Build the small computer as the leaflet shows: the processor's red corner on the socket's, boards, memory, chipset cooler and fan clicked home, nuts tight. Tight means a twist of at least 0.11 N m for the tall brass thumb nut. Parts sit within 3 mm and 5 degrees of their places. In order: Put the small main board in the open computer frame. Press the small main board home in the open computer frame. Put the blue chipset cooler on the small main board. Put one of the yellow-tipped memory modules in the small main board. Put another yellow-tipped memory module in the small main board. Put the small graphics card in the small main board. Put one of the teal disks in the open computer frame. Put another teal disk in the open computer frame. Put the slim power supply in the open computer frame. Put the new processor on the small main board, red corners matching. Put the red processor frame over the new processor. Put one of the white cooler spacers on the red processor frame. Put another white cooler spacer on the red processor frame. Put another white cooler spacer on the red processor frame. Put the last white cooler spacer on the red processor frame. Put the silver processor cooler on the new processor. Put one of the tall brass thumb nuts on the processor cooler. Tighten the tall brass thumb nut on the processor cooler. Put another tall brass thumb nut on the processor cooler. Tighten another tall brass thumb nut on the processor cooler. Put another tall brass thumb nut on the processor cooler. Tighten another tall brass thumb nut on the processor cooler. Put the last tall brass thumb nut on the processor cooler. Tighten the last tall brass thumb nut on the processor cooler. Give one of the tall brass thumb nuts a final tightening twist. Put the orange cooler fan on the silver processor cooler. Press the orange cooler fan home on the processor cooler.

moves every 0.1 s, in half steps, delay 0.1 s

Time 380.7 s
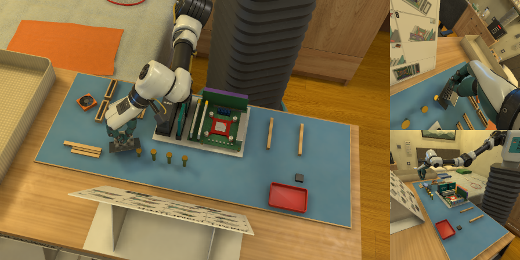C556 R466741404501600500406501465000t515543624i524551626m506551625r490541560l479541555e515698490

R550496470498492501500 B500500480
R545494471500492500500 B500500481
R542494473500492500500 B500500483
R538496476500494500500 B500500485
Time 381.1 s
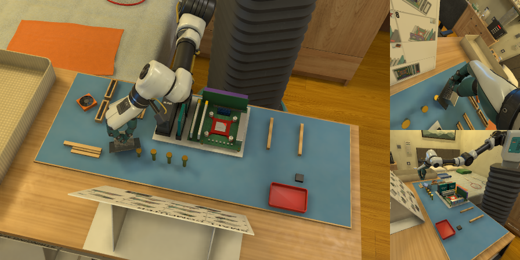C556 R466740404501600500406501465000t515543624i524551626m506551625r490541560l479541555e517695490

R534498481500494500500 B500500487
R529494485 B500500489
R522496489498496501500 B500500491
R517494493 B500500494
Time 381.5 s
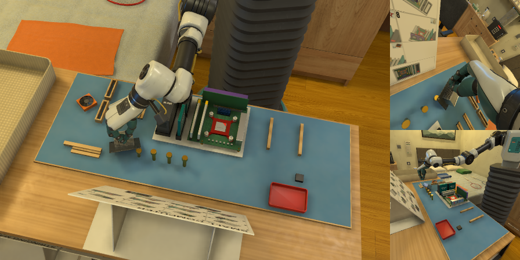C556 R466741404501600500406501466000t515543624i524551626m506551625r490541560l479541555e518693489

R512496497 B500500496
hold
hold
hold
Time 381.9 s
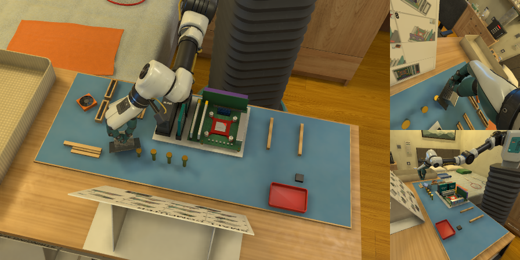C556 R466741404501600499406500466000t515543624i524551626m506551625r490541560l479541555e518692489

R500496511498486505500t500499500i500502500m500502501r500500501
R501496517496472510500t500484502i503516502m501517503r500500502l500500502
R500498522495466513500t500467501i501532501m501531501r500498503
R499496520492466512500t500464500i500529500m500532500r500498504
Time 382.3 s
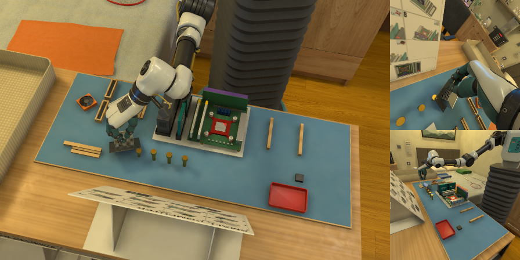C556 R466741406495600497413494452024t515528626i526567628m507568627r490541562l478541556e515702497

R499498518492464512500i498523498m499523498l500500502
R501500517493464509500r500500502
R500500515493464509500i499506499
R500498515492464508500r500501501l500499501
